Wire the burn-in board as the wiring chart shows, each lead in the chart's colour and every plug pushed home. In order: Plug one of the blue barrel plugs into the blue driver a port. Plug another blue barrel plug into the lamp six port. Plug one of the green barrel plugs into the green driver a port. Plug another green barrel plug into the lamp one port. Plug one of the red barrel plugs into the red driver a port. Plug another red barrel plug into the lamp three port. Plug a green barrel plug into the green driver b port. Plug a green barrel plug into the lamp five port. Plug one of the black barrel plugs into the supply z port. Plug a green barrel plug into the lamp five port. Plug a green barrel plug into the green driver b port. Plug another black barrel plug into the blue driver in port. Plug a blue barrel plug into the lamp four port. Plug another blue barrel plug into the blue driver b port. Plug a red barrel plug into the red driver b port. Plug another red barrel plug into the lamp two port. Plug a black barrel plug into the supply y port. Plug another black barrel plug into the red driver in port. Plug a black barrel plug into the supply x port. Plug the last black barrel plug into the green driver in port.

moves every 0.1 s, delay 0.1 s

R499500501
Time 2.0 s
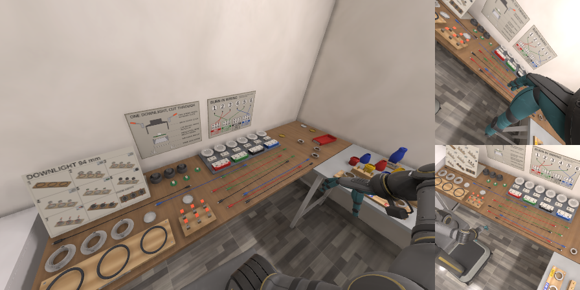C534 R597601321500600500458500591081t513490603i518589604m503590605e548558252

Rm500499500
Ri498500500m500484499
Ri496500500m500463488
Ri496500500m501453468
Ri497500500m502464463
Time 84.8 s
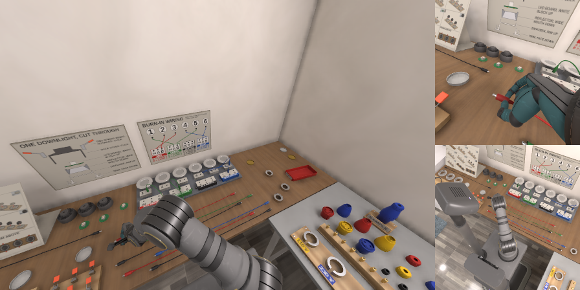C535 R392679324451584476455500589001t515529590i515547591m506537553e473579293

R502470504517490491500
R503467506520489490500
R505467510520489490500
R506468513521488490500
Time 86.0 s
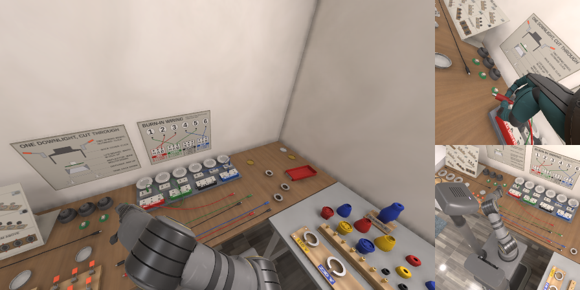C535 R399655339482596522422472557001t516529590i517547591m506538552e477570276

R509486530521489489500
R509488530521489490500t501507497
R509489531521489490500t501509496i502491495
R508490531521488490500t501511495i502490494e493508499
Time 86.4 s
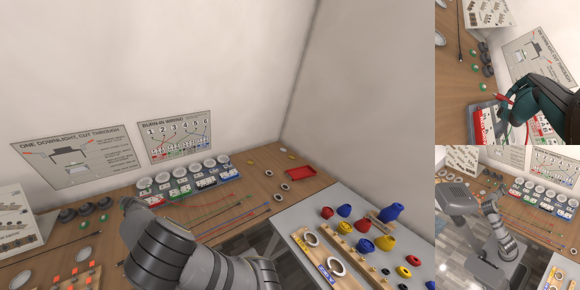C535 R402651348489590542413471540001t516529590i515547591m506538552e477571275

R508492532521488490500t501509496i502491495
R507493532521488490500t501511495i501489493
R507496533521489490500t502512494i501487492
R506498533521489489500t502514492i501486490
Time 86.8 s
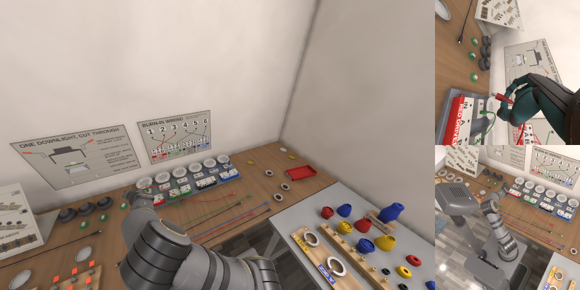C535 R404648359492580560406474522001t516529590i517547591m506538552e474573275

R506501533521489489500t502516491i502485490
R505504532521488489500t502514493i503487492
R504509531521488490500t501516491i503486490
R503516528520489490500i503485490
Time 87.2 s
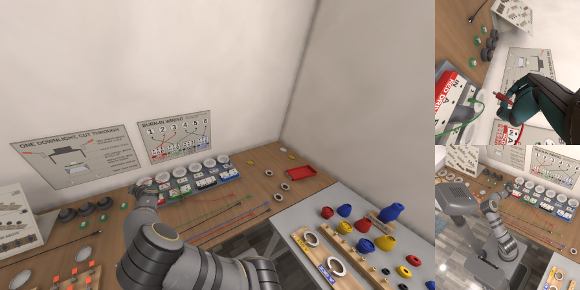C535 R405648369492565575402483505001t516529590i516547591m506538552e470578277

R502529523516491492500t501515492i503486491
R501541518511494495500t501511495i502490494
R501546512507496497500t501508496i502492495
R501544507503498499500t500507497i501493496
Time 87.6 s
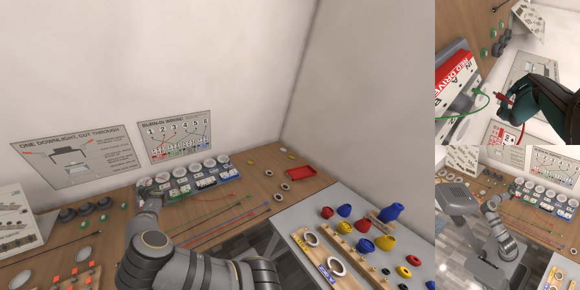C535 R406657377490553584401491493001t516529590i516547591m506538552e463590278

R501536503
R501527502
R502517501
hold
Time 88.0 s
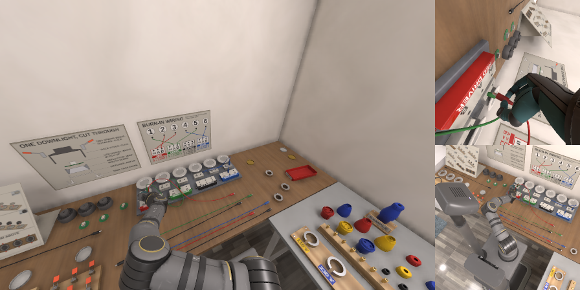C535 R406668378489551585401492492001t516529590i515547591m506538552e460600280

hold
hold
hold
R501503501503500498500
R501506501505500496500
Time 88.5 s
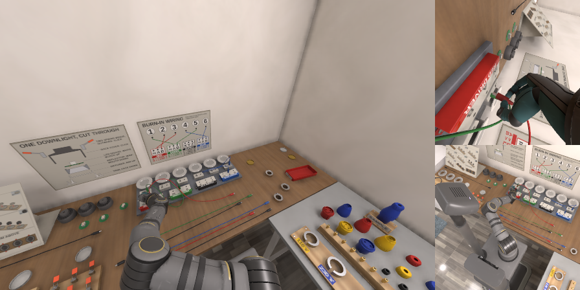C535 R406669378489551585401492492001t516529590i515547591m506538552e459602280

R501508501
R501507501503500498500
R501506501
R501506500
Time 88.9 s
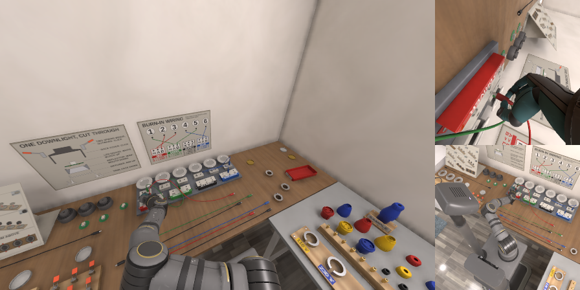C535 R406671378491548587400496492001t516529590i515547591m506538552e459605279

R501505500
R501504500
Ri502492495
R501503501t502510495i502490494
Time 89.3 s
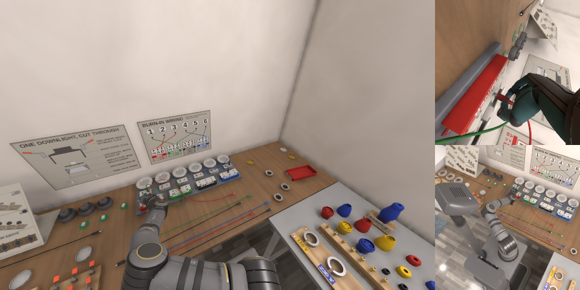C535 R406673378491547588400496492001t515529590i515547591m506538552e458606279

Rt502512494i502489493
Rt502513493i502487491
Rt503515492i502485490
Rt503516491i503484489
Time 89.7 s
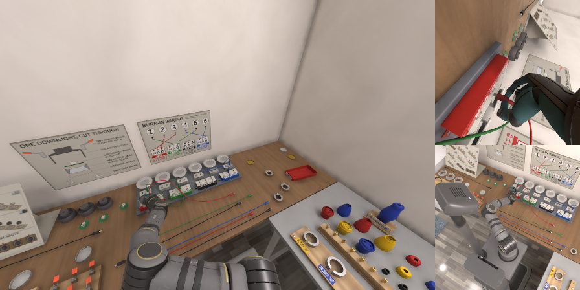C535 R406673378490547588400495492001t515529590i517547591m506538552e458607279

hold
Rt503519489i504483487
R501502500497500501500t503519488i504482487
R501502500495500503500
R501503500493500504500
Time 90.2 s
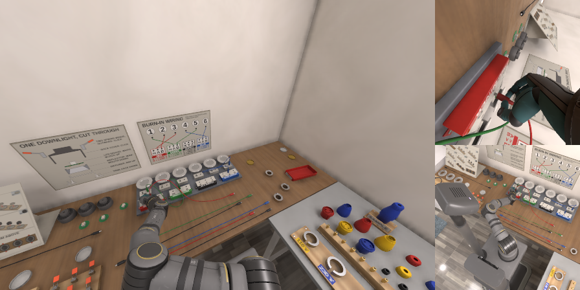C535 R406673378490548587400495492001t515529590i516547591m506538552e458607279

R501503500493500504500
R501505500
R501506500
R501507500498500500500
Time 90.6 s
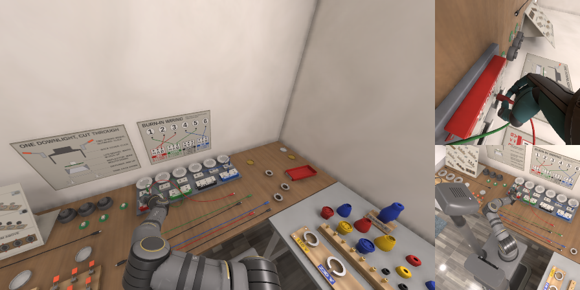C535 R406674378488553584401491492000t514529590i516547591m506538552e459604282

R502508500
R502510500e498509500
R502511500
R502512500
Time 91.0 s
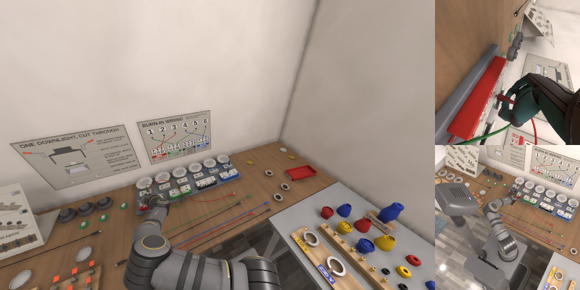C535 R406674378488554583401490492000t514530589i515547591m506538552e459605282

R502511501
hold
R502509501
R501506501
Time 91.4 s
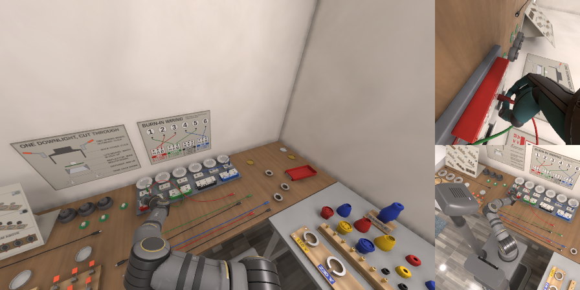C535 R406676378488554583401490492000t513530589i515548592m506538552e458606282

R501504501
hold
hold
hold
